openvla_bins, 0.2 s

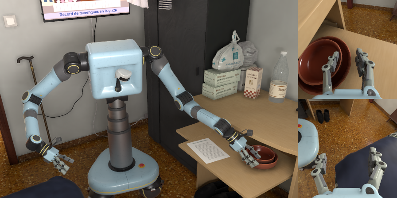R -420 362 1479, 81 57 10, 2 15 -99, 104. L 526 302 1348, 70 71 -11, -57 46 -67, 49. Camera 876, -3 -92 -40

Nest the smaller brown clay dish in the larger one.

128 128 128 128 128 128 255 125 129 125 128 128 128 119
